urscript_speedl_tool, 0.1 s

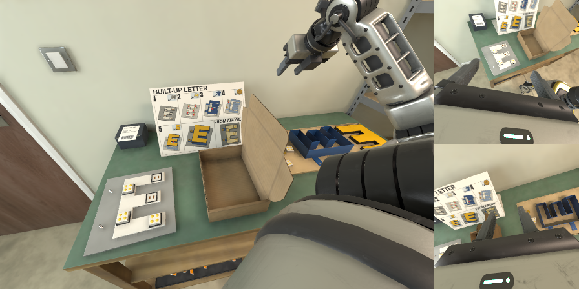R 222 147 527, -10 71 70, 99 0 13, 48. L -360 105 40, 27 64 72, 93 0 -36, 110. Base. Head -44 40. Camera 525, 0 65 76, 100 0 0

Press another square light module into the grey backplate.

speedl(in_tool([-0.011, 0.215, 0.072, -0.10, 0.12, 0.08]), a=5) # right
rq_move(140) # right
speedl(in_tool([0.000, 0.000, 0.000, 0.00, 0.00, 0.00]), a=5) # left
rq_move(0) # left
set_base([0.000, 0.000, 0.00])
set_head([0.00, 0.00])
